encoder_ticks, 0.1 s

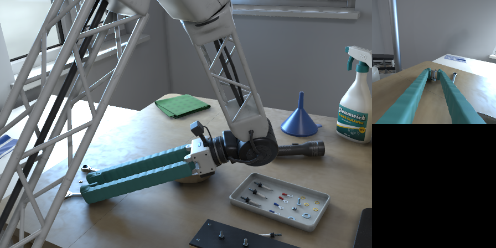R joints -26 33 122 42 91 17, 303 424 27, -91 31 -29, 32 95 0, 29. Torso joints 154. Camera 335 -423 569, 22 88 -43, 96 -27 -6
1754,2422,3439,2529,3086,2244,29,154

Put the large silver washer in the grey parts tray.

1754,2423,3439,2529,3086,2245,15,154
